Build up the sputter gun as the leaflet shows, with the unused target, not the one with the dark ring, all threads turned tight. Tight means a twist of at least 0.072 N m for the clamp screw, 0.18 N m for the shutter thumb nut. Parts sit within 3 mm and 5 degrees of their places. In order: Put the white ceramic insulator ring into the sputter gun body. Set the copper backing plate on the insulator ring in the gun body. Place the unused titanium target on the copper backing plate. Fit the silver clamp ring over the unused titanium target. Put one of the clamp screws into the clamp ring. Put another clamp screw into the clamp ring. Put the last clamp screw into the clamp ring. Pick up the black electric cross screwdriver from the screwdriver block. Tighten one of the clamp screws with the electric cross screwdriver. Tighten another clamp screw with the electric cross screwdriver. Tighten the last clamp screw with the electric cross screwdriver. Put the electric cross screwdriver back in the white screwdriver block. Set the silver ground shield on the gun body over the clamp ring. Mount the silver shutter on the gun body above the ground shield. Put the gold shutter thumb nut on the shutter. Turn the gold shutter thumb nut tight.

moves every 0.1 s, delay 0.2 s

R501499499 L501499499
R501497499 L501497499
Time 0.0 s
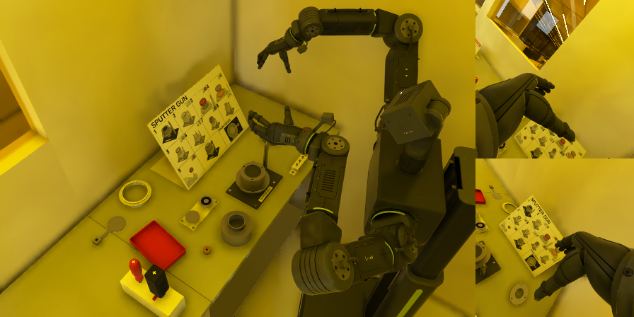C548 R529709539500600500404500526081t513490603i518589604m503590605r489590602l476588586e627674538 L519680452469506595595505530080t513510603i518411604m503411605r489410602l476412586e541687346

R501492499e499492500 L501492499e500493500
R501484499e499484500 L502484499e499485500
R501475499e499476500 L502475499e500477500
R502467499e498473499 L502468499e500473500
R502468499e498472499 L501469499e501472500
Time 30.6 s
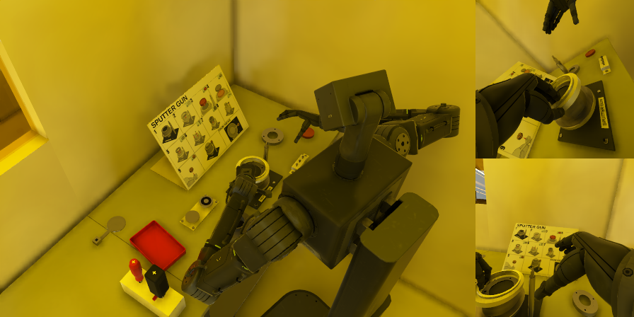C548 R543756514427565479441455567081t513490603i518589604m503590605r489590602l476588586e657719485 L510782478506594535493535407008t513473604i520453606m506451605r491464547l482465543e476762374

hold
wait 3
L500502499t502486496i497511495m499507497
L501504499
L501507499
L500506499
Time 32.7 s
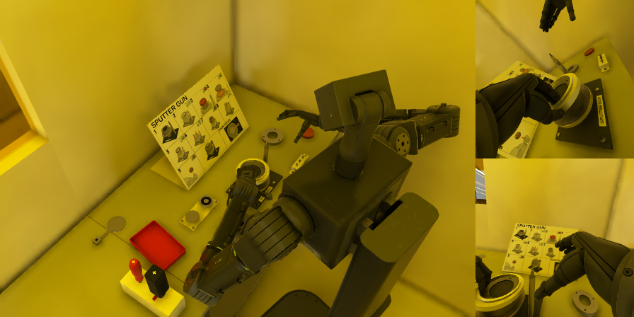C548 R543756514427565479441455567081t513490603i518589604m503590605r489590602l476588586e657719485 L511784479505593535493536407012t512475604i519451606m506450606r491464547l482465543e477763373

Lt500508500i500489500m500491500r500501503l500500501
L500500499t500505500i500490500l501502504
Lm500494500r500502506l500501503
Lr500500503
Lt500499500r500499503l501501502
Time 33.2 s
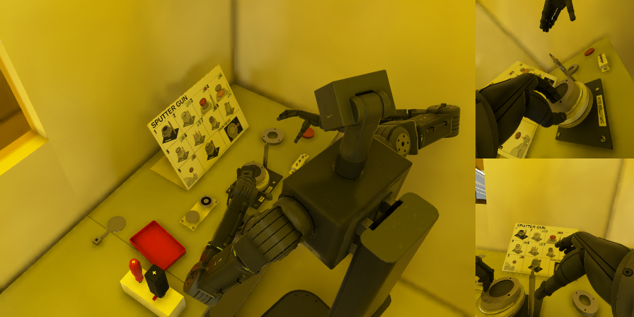C548 R543756514427565479441455567081t513490603i518589604m503590605r489590602l476588586e657719485 L511784478505593536493536407027t512482604i519442605m506441606r491465549l482466545e477763373

Lr500500502l501501503
Li501500500r500500502
hold
Lr500501501l500500501
Ll500500501
hold
Lr500500501
Lr500500501
Rr500499500
Ri501500500m501500500r500483501l501493503
Ri502500500r501456489l503469505
Rm502500500r502447464l506449489
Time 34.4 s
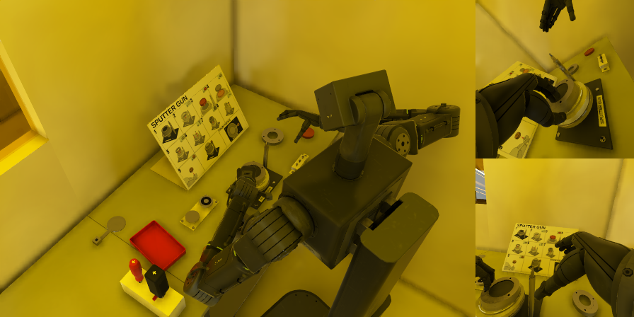C548 R543756514427565479441455567081t513490603i518589604m503590605r489590602l476588586e657719485 L511785479505593536493536407027t512481604i520441605m506441605r491466556l482467550e477763373

Rr502463455l505454465
Rr501487465l505477460
Rl501496475
Rr500500496l499501491
R501499501t500502501i500494501m500497500r500500499 L500498498500499500500
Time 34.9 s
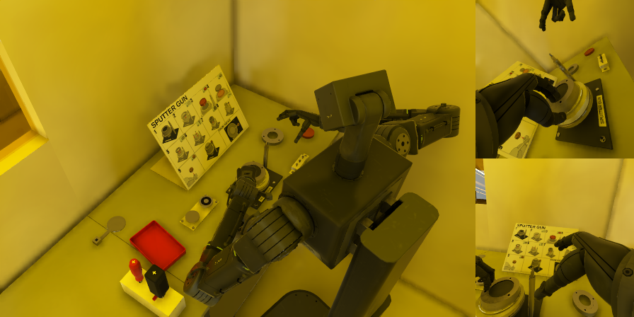C548 R543756514427565479441455567081t513490603i520589604m505590605r491533560l483532559e657719485 L511785479505593536493536407027t512481604i520441605m506441605r491466556l482467550e477763373

R503502511503503499500t500505501i500493501m500495500 L499488498500499499500
R507505523506507497500m500495500 L496477498500498497500
R511510538509512494500t500505501m500495500 L490473497500494492500
R515513549511516492500t500506501i500498500m500498500r500500499 L483476496500491487500
R519516555512518490500t500514502i500493501m500494501r500500498l501500498 L479480494500488483500
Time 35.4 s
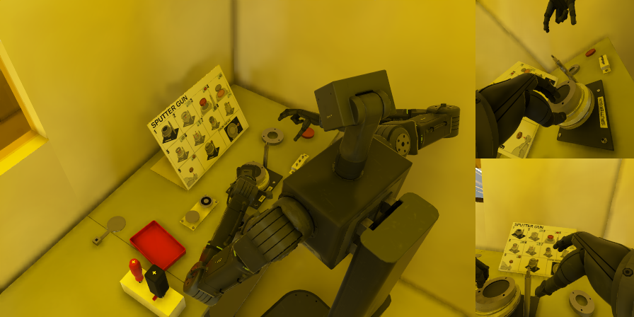C548 R544757517427566483442454567078t513494604i520582605m505585605r491534556l482533550e657719485 L511782478506593536495536407027t512481604i520441605m506441605r491466556l482467550e477763373

R522518557512518488500t500503500i500498500m500498500r500500499l501500500 L477482494500487482500
R525521556511518485500t500497499i500502500m500499500r500500501 L477482494500486481500
R527524554510517483500r500500501l500500501 L477483494500486481500
R529528550507516481500 L477483494500486481500
R531531547505514479500 L477483493500486482500
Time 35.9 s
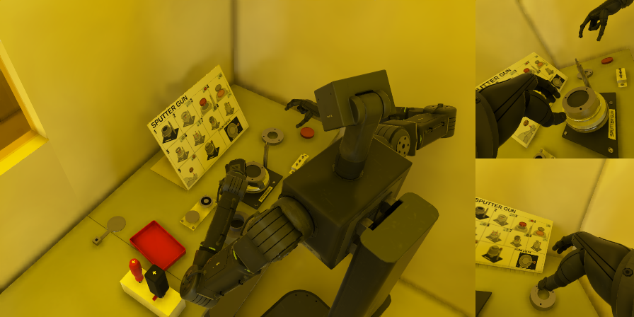C548 R552764540436576509452451572067t513501605i520579606m505581605r492534555l482533550e655720487 L503773477520591537517534408027t512481604i520441605m506441605r491466556l482467550e475762370

R532533541502512478500 L477483493499486482500
R533535536499509476500 L477483493499487481500
R530538528496505476500 L477482494500487481500
R526538521493501476500 L477483493500487481500
R519538513490496478500 L477483493500486482500
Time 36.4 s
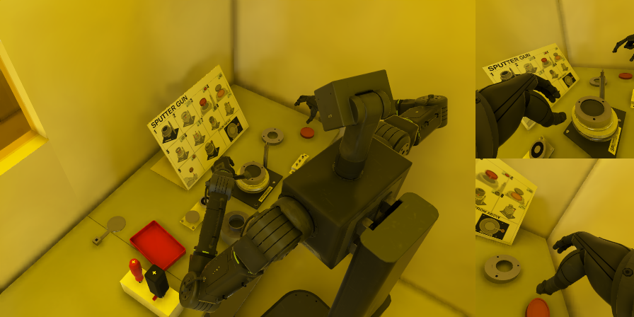C548 R565778560463590524453460578072t513497604i520582606m505581605r492534556l482533550e650717494 L494765475536583542544525414027t512481604i520441605m506441605r491466556l482467550e475762366

R512535506489492480500 L477483493500486482500
R505530499488488483500 L478484494500486482500
R500525495488486487500 L480485494500488483500
R497518494490487491500 L484488495500490486500
R496512494493489494500 L488490495500493490500
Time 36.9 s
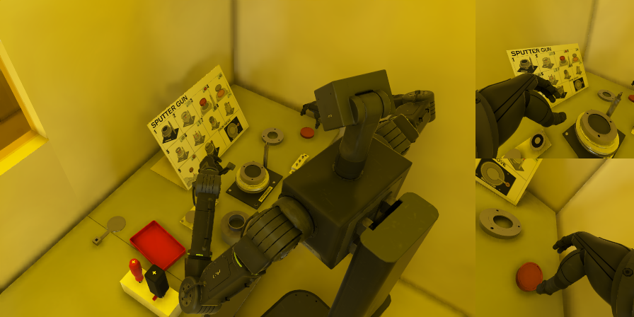C548 R574794566492599511440486579072t513497604i520582606m505581605r492534556l482533550e642718501 L485758473548572551564510424027t512481604i520441605m506441605r491466556l482467550e475762364

R497506495496493497500 L493494497500495494500
Le497498500
hold
hold
hold
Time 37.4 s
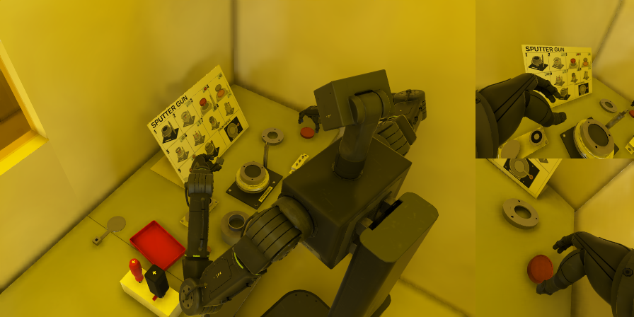C548 R573800564500600500428500570072t513497604i520582606m505581605r492534556l482533550e637720503 L480754472553564556573500431027t512481604i520441605m506441605r491466556l482467550e476762364

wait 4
R500498497
hold
hold
hold
R500506499
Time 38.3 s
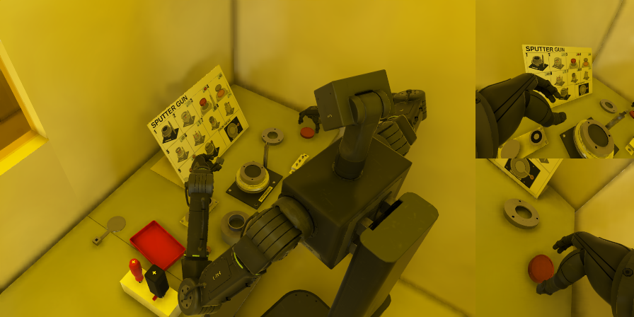C548 R573800564500600500428500570072t513497604i520582606m505581605r492534556l482533550e638720503 L480754472552564556573500432027t512481604i520441605m506441605r491466556l482467550e475761364

R500514499
R499518498
R499518498
R500515498
R500512498
